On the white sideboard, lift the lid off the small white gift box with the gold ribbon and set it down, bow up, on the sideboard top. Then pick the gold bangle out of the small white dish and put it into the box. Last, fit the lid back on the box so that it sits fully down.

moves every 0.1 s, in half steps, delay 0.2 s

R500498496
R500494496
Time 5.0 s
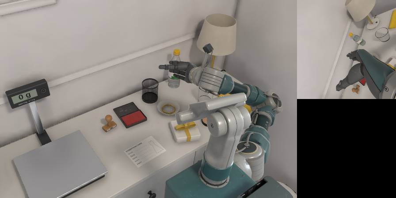C541 R523661486408514537539542582096t515488623i521606624m504606625r487607622l472604602e621690463

R498486497e505488497
R498472497e505472497
R500460496e507462496
R501450497e503458498
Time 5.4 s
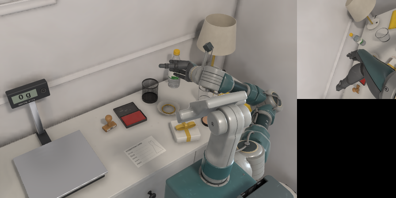C541 R523659486408514537539543582096t515488623i521606624m504606625r487607622l472604602e621689463

R499446498e502452499
R498452497e503456498
R498454497e505458497
R500452496e505456497
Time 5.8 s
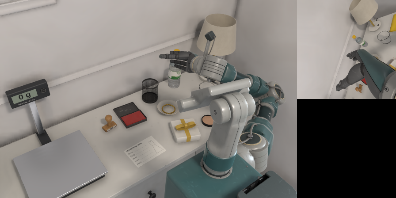C541 R523648486408514537539542582096t515488623i521606624m504606625r487607622l472604602e621679463

R500454496e507456496
R500454496e507456496
R498454497e507454496
R498454497e505454497
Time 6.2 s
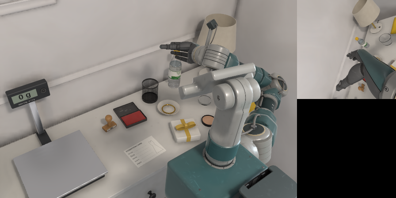C541 R523638486408514537539542582096t515488623i521606624m504606625r487607622l472604602e620669464

R498454497e507456496
R500454496e507456496
R500460496e510458494
R500472496e514466492
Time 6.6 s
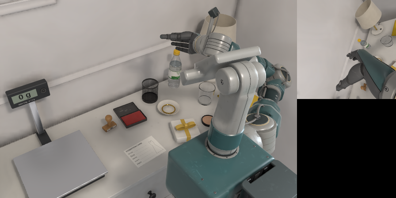C541 R523628486408514537539542582096t515488623i521606624m504606625r487607622l472604602e620659464

R500486496e510482494
Re507494496
hold
hold
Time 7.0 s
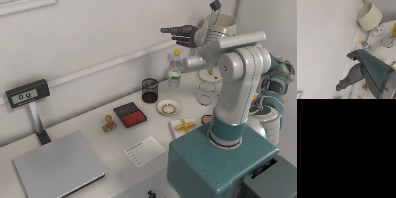C541 R523624485408514537539542582096t515488623i521606624m504606625r487607622l472604602e621652463

R498496497
hold
Rm500498500
Ri498500500m500481499r500489501l500498501
Ri496500500m500456485r500458494l502476507
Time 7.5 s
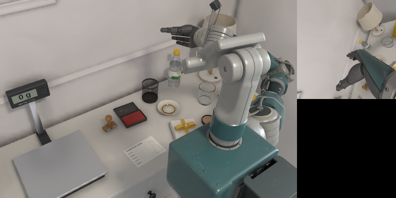C541 R523623486408514537539542582096t515488623i521606624m504606625r487607622l472604602e621652463

Ri495500500m502445462r502437467l506446496
Rm502459456r503450448l507439468
Ri498500500m502483469l505462455
Rl501489465
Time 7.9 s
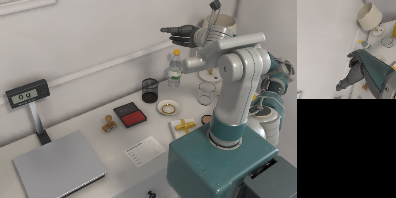C541 R523623486408514537539542582076t515488623i517605624m505552599r488550602l476562605e621652463

Rm500499494l500500486
Rm500500496r500501495l501500495
R497500495l501501496
R495502491498496501500l500501497
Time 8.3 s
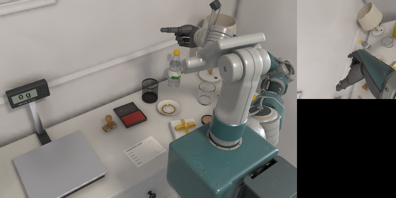C541 R523623486408514537539542582072t515488623i515605624m506543576r490540570l478538563e621652463

R487508487493492504500r500500499l500501499
R480512479490488506500
R470516469485482509500
R463522462478478511500
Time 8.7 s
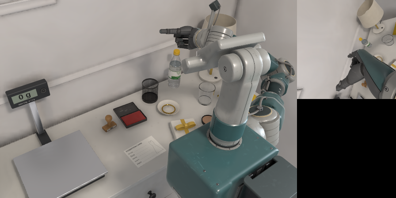C541 R521625484406513533535546582072t515488623i515606624m506544575r490541566l479539560e621653463

R459524452472474515500
R457524442467470518500
R458522432460466522500
R460518423454464524500
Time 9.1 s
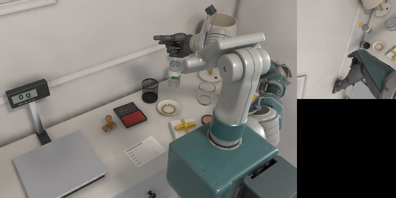C541 R513629475401507514516563576072t515488623i515606624m506544575r490540566l479539560e620656463

R464510419447464528500e512528488
R469498416439464530500e509528488
R478486415431464533500e508534486
R486474420423464535500e511540484
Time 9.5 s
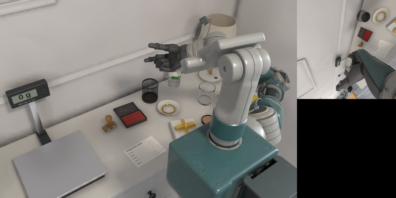C541 R505632458401488489484586548072t515488623i515606624m506544575r490540566l479539560e620662462

R497460429415466538500e514542480
R509448445408470537500e514544477
R517440466404474538500e513546476
R525436492396476538500e511548472
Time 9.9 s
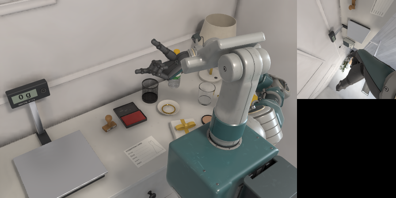C541 R503624442413453484455588485072t515488623i515606624m506544575r490540566l479539560e621670459

R531440521391480536500e512550469
R536450548387484534500e511550465
R541464571386486532500e512552462
R543486593383490531500e513550459
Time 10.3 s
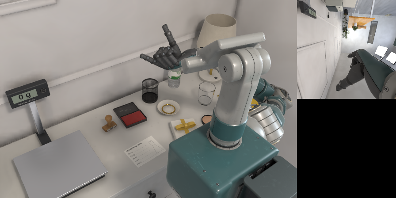C541 R510610445430432520444536425072t515488623i515606624m506544575r490540566l479539560e624678454

R542514608381494528500
R543542612382498525500
R542570610383502523500
R541596602383504520500e519536451
